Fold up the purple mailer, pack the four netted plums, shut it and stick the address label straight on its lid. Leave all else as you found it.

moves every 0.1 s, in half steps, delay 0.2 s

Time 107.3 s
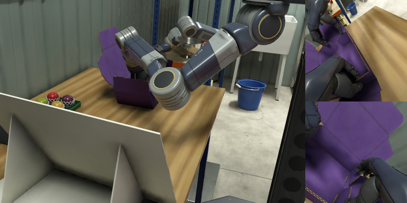C523 R506603584495600507402494518071t515503624i521589626m504589624r488590622l473590609e593578623 L496610534506599484470486406003t515463625i521445626m504445624r488448622l473447610e515575452

Rm501510502 L499494498t500502500i500493500m500496501r500490499l500495499
L500472500t500507500i500492500m500492501r500488500l500492500
Rt501504501m501511502 L498450501t500502500i500500499m500497500r500497500l500493500
L494442502502502510500t500506500i500496500m500494500r500495500l500491500
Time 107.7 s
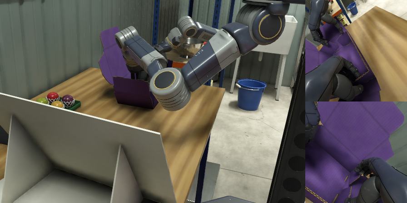C523 R506603584495600507402493518070t515503624i521589626m504588625r488590622l473590609e593578623 L496609534506599484471486405017t515469625i521435626m504438625r487437621l473440609e515575452

L488446503504504520500t500502500i500499500m500498500r500499500l500495500
Rm501512501 L484462504506504526500t500504500i500497500m500497500r500497500l500496500
L480482504506504532500m500498500
Rt501504500 L480494504507506534500t500502500l500498500e503498481
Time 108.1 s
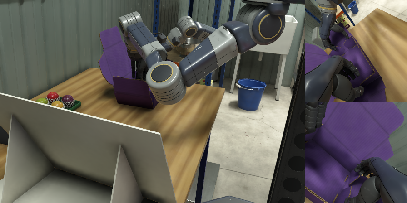C523 R506603584495600507402493518069t515504624i521589626m504588626r488590622l473590609e593578623 L494597534495599486471485406026t515473625i521432626m504433625r487432622l473431609e512570451

L480498504507506534500e507502480
Rm501511501 L478498505509506533500e511506480
L480498504509508533500
L480500504507506534500
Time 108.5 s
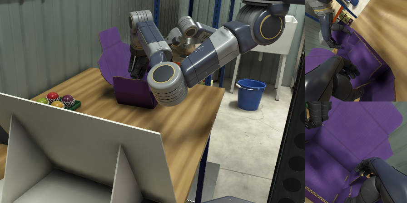C523 R506603584494600507402493518070t515504624i521589626m504590625r488590622l473590609e593579623 L489595535473596491471483406030t515476625i521431626m504431625r487430622l473429609e513570448

L478500505507506534500m500499500r500499500l500499500
L478500505507506534500
Rm501509502 L480500504507506534500
L480500504507506534500
